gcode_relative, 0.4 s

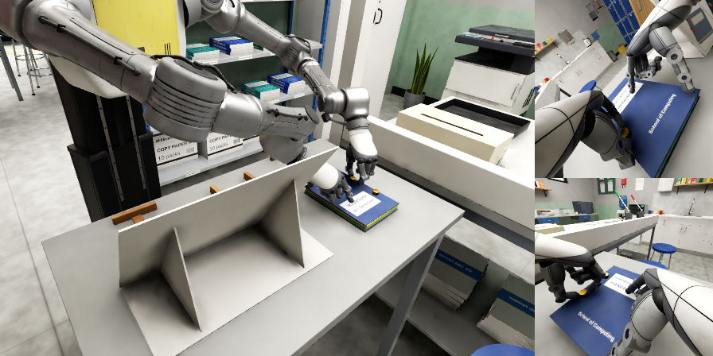R 566 207 38, -1 53 -85, 100 -3 -3, 73, tips 9 -11 132, 17 110 135, 7 47 81, -11 43 72. L 593 312 28, 1 -2 -100, -77 64 -2, 12, tips 17 -31 122, 18 -71 123, 7 -47 78, -11 -44 69. Base. Camera 832 -529 565, -46 70 -55, 82 57 4

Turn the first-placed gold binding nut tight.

T1 G91 G1 X0.0 Y-0.4 Z0.0 A0.0 B0.0 C0.0 S57.8
T2 G91 G1 X-0.7 Y0.4 Z0.7 A0.1 B0.0 C27.7 S11.5
T2 M100 (middle) 0.0 0.1 1.6
T2 M100 (ring) 0.0 -0.1 1.6
